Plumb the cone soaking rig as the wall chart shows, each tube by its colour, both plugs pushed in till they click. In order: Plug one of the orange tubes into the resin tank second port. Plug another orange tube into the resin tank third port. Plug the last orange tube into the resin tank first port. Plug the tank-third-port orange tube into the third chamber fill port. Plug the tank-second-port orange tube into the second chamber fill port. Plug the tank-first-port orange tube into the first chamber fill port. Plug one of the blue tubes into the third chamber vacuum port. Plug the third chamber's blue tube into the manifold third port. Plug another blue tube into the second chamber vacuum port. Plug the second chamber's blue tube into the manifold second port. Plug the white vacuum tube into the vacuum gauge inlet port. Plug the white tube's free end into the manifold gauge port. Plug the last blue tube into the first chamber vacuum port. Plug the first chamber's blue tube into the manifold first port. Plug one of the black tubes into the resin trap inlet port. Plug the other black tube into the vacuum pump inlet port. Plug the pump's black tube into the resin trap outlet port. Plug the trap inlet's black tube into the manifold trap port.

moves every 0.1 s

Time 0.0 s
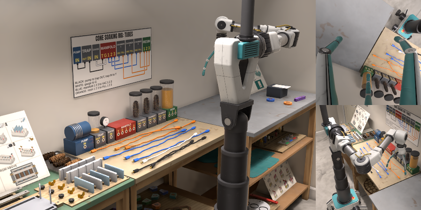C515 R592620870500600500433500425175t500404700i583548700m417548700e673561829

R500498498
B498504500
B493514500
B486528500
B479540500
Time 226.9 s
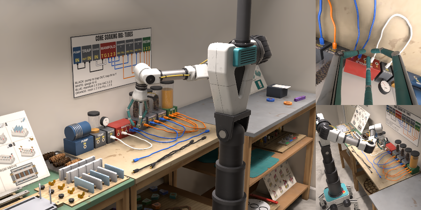C515 R475670793487598514427500432020t500484699i514508699m486508700e578599795

R556494522498530498500e543497513
R557498522498530498500
R557500522498530499500
R557500523498530499500
R557500523498530499500
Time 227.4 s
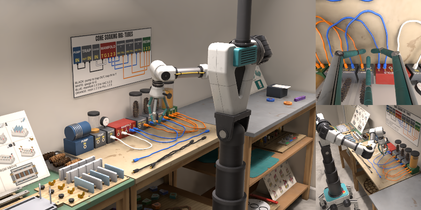C515 R503669804496599515403500475020t500484699i514508699m486508700e597598799

R557500523498530499500
R556500523498530499500
R557500523498530499500
R557500523498530500500
R558500523498530500500
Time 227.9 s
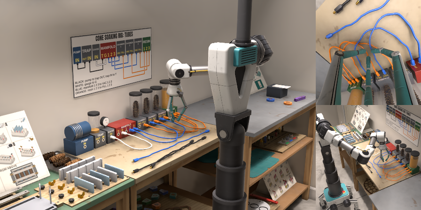C515 R528669815502599512402500520020t500484699i514508699m486508700e618596800

R558500523498530500500e548482497
R557500523499529500500
R553500521499527501500
R547500519499524501500
R538499515499519501500
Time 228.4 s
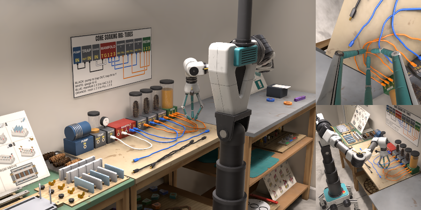C515 R552670825505600508419500558020t500484699i514508699m486508700e637588798

R527499511499514500500
R518499506499509500500
R510499503500506500500
R505498500
R502498499
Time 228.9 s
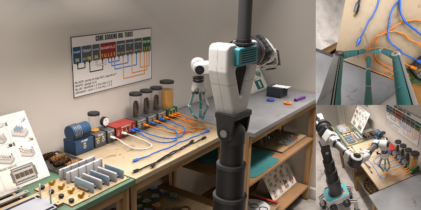C515 R560670828506600506428500570020t500484699i514508699m486508700e643585797

hold
hold
R505508490
R509517481
R514528472
R515533471
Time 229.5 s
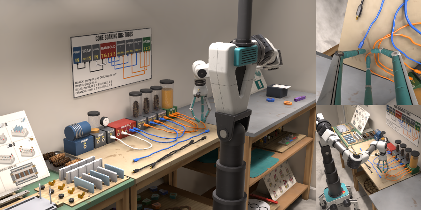C515 R562674825506600506428500570020t500484699i514508699m486508700e646585796

R512533477499500500500
R507527486
R503519494
R501512497
hold
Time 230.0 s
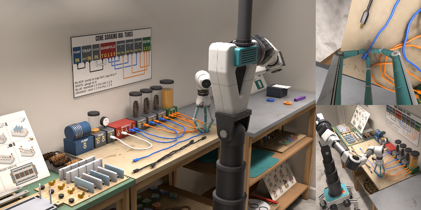C515 R566687818506600505428501570020t500484699i514508699m486508700e647588794

hold
hold
R500499499
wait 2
R499500498t500505500i496498500m505497499
R498500497
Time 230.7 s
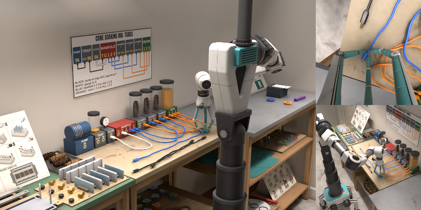C515 R566688818506600505428501570018t500485700i513508699m487508700e647588794

R498501497t500501500m505497500
R499501497t500499500i497498501m500499500
Ri497498501
Ri497498501
Ri496497500
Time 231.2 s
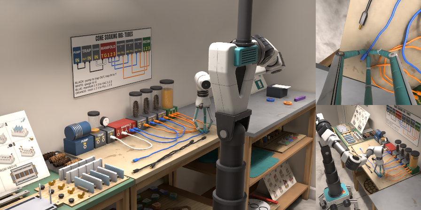C515 R565688817506600505428500570013t500485700i508505700m488507700e647589794

Ri496497500
Ri496497500
R502500499i496497500
R502497499i496497500
R501492499i495497500
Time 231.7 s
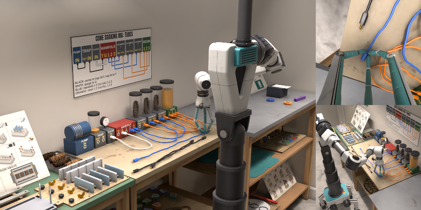C515 R566687817506600505428501570010t500485700i504502700m488507700e647588794

R497481498500499500500i495497500
R489469498501496500500t500508497i491495496m509495497
R471465499501489499500t500520492i478487487m523487490
R453468499502482498500t500530487i466480478m534481482e465510512
R440476499502476498500t500528488i468481479m528483484
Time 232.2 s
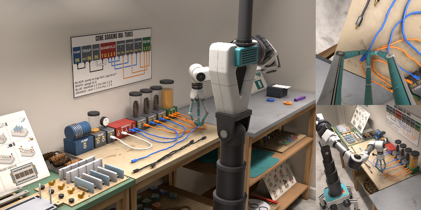C515 R555676818506600507419500559000t500488699i502502700m496503696e642589796

R437482498503472498500t500519493i477486487m517490492
R441488495503469499500t500514496i483489491m511494496
R446492492503467499500
R452496490502465500500t500498501i500499500m496502503
R456498489502465500500m500500503
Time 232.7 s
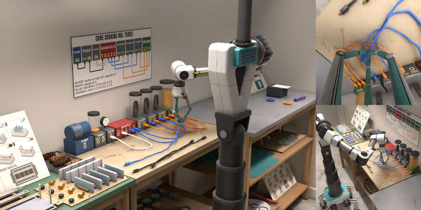C515 R530672816502599513401501514005t500486700i502503700m492504699e621595800

R459501488502465501500
R461501488503465501500m505498500
R462502487503464501500m506497499
R463502488502464501500m507497499
R464503488502464501500m507497499e479499501
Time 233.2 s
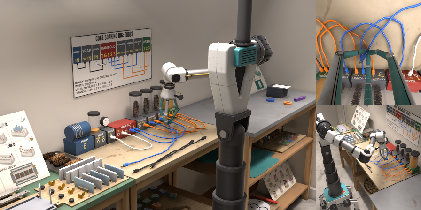C515 R513673811494599515408500462005t500484700i504501700m495503701e610598800

R464504488502465501500m507496499e479498501
R462505491502465502500t500512496i484492493m515491493
R459509494501467502500t500524490i471485484m528484483
R462514502501475502500t500528488i465482480m534481479
R467517509501485501500t500520493i474486487m524487487
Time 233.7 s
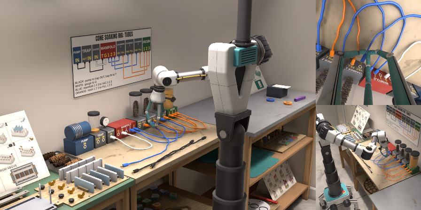C515 R496678809486598512435500424001t500486699i504501700m497501700e598598799

R476516511t500515495i480490491m518490491
R484511509t500503499i493497497m507497497
R491506505t500509497i487494494m513493494
R496502503t500514495i480490491m520489491
hold
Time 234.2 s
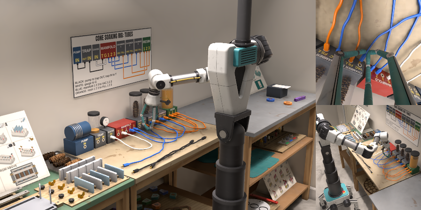C515 R490682813485598512437500422002t500485699i504501700m496501700e592600798

hold
Rm520490490
hold
hold
R500499498500499500500
